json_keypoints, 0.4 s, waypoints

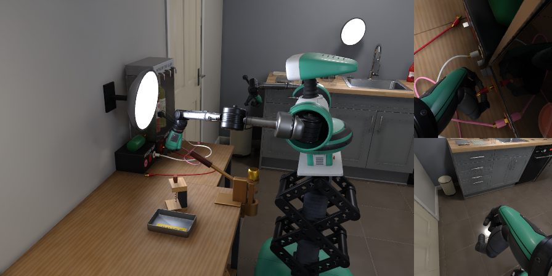R 434 -567 120, 48 -22 -85, -58 -80 -12, 12, tips 17 28 106, 17 66 108, 7 43 74, -10 40 66, -21 39 59. L 726 81 33, 44 -53 -73, 6 -79 61, 1, tips 19 -35 105, 19 -57 107, 7 -45 63, -10 -43 55, -22 -42 50. Base. Camera 58 1524 720, 28 -89 -37, -95 -31 2
{"right": {"points": [376.2, -539.8, 222.1, 443.2, -554.1, 122.3, 424.8, -579.5, 118.5], "thumb": [17.1, 28.0, 106.2], "index": [17.5, 66.1, 107.5], "middle": [6.5, 43.2, 74.5], "ring": [-9.9, 39.9, 66.1], "little": [-21.2, 39.5, 59.0]}, "left": {"points": [673.8, 144.5, 119.9, 727.0, 72.7, 39.1, 725.9, 89.1, 26.5], "thumb": [18.8, -35.3, 105.2], "index": [18.8, -57.2, 107.4], "middle": [6.6, -44.9, 62.7], "ring": [-9.9, -42.9, 55.4], "little": [-21.9, -41.7, 50.3]}, "base": [0.0, 0.0, 0.000]}

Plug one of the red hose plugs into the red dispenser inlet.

{"right": {"points": [376.4, -539.8, 221.9, 443.5, -553.9, 122.2, 424.8, -579.6, 118.4], "thumb": [17.0, 28.0, 106.2], "index": [17.1, 66.1, 107.4], "middle": [6.5, 43.2, 75.0], "little": [-20.9, 39.5, 59.2]}, "left": {"points": [669.1, 143.5, 119.7, 729.0, 74.1, 41.6, 728.0, 90.1, 29.2], "thumb": [22.8, -62.3, 85.2], "index": [24.7, -32.1, 86.4], "middle": [6.6, -45.3, 62.3], "ring": [-10.1, -42.8, 55.2], "little": [-22.0, -42.2, 49.5]}, "base": [0.1, -0.1, 0.000]}
